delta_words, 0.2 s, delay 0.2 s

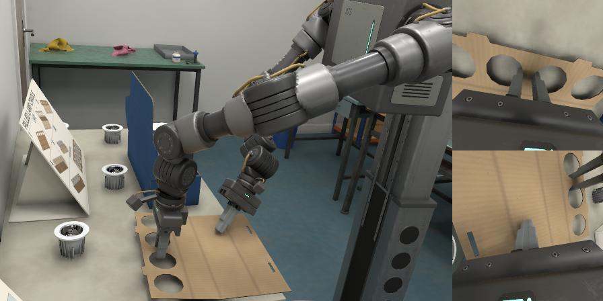R 56 616 965, -45 74 -50, -75 -62 -23, 0. L -87 612 840, -10 99 -4, -29 1 96, 18. Base. Camera 633, 4 38 92, 99 -11 0

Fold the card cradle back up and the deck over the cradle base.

R down 5 tipaway 0 L right 16 up 38 away 4 tipnear 5 tipleft 20 close 8 B500500500
